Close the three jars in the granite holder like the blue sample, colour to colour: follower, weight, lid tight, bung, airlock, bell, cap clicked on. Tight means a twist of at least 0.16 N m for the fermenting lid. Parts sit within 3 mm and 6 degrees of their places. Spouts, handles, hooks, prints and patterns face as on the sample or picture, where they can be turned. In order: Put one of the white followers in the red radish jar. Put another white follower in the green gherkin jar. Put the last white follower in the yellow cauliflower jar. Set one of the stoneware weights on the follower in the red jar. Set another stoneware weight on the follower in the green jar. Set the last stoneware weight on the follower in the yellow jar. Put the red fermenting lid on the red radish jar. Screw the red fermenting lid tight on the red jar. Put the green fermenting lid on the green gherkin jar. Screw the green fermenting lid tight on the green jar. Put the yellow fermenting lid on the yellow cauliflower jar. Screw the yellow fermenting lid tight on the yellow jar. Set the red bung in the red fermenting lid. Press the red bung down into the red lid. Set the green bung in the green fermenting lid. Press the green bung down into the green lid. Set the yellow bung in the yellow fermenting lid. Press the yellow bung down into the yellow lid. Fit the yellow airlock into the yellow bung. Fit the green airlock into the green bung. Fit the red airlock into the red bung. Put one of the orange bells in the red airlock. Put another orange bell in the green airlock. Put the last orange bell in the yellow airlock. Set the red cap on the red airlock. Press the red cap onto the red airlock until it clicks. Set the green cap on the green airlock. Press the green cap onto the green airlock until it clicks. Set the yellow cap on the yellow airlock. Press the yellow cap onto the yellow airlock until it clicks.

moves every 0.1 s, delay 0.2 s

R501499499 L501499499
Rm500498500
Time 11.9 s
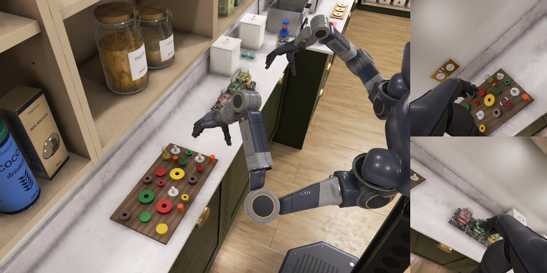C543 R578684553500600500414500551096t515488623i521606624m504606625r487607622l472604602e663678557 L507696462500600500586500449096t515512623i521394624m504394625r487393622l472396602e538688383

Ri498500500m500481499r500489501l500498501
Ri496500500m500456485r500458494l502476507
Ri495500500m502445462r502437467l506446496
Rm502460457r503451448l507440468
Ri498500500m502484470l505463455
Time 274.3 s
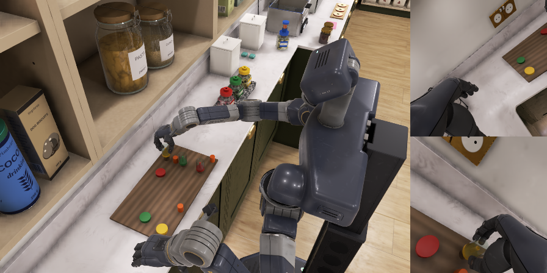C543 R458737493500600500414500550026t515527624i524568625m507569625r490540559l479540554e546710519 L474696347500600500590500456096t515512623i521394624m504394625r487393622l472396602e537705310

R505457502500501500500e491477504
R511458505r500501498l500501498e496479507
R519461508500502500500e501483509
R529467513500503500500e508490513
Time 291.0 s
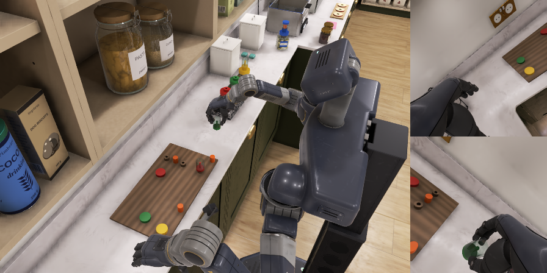C543 R515725523500600500411500545026t515526624i524568626m507568625r490542556l478542551e601714538 L474696347500600500590500456096t515512623i521394624m504394625r487393622l472396602e537705310

R525490544500506500500e527498496
R522490545500506500500e522496497
R519490546500505500500e517493499
R517489547501505500500e512491501
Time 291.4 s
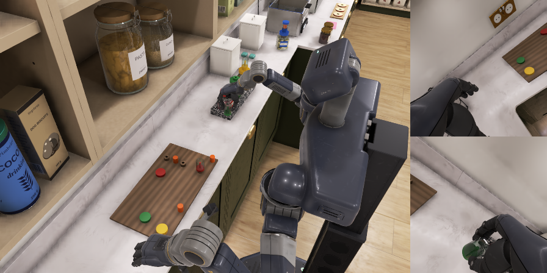C543 R527720545500600499415500553026t515526624i524568626m507568625r490542556l478542551e614713537 L474696347500600500590500456096t515512623i521394624m504394625r487393622l472396602e537705310

R514489548501506499500e507489504
R511490549500506500500e503488505
R509490550500505500500e500487506
R508490550501505500500e497486507
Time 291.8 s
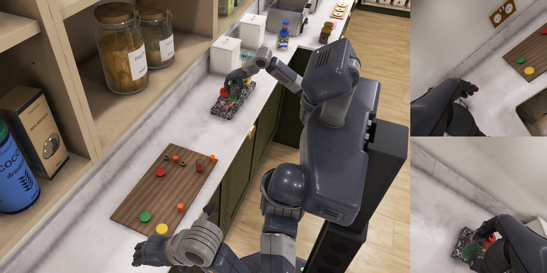C543 R532716564500600499420500559026t515526624i524568626m507568625r490542556l478542551e618708538 L474696347500600500590500456096t515512623i521394624m504394625r487393622l472396602e537705310

R506490549501506500500e494485508
R506491549501506500500e492484509
R506491546501505500500e491484508
R506491542501504500500e490483508
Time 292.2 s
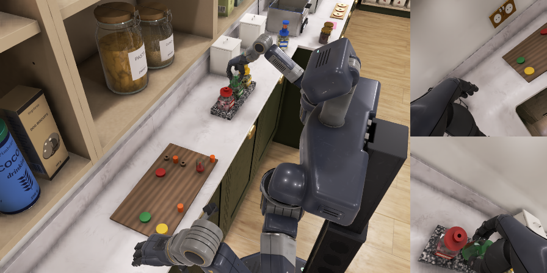C543 R535712587500600500425501566026t515526624i524568626m507568625r490542556l478542551e615701542 L474696347500600500590500456096t515512623i521394624m504394625r487393622l472396602e537705310

R504492533501504501500
R503495522
R502497511501501500500
hold
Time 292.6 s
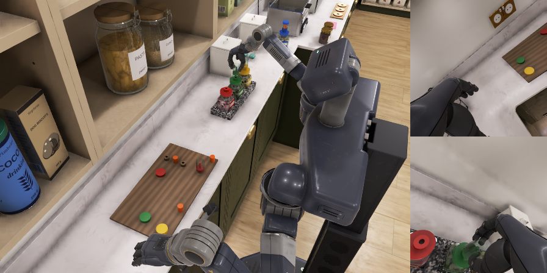C543 R537709602500600500428500570026t515526624i524568626m507568625r490542556l478542551e611695544 L474696347500600500590500456096t515512623i521394624m504394625r487393622l472396602e537705310

hold
hold
Rt502513497i499491498r500501500
hold
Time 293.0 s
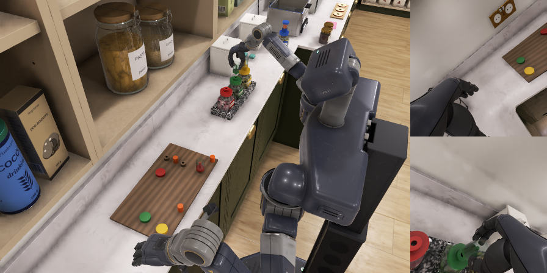C543 R537709603500600500429500570026t515526624i524568626m507568625r490542556l478542551e611695544 L474696347500600500590500456096t515512623i521394624m504394625r487393622l472396602e537705310

hold
hold
R500499499
hold
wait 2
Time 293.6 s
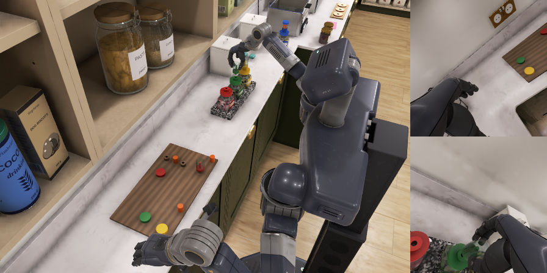C543 R537709603500600500429500570026t515526624i524567626m507568625r490543556l478542551e611695544 L474696347500600500590500456096t515512623i521394624m504394625r487393622l472396602e537705310

R502502499
R503505500
R502506500
R502506500
R501507499499500500500
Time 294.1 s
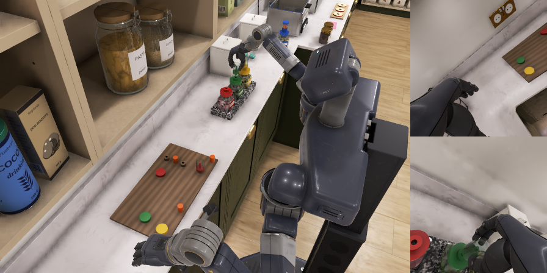C543 R537711603500600501429500570026t515526624i524567626m507568625r490543556l478542551e611696544 L474696347500600500590500456096t515512623i521394624m504394625r487393622l472396602e537705310

R501507499
R501505499
R501504499
hold
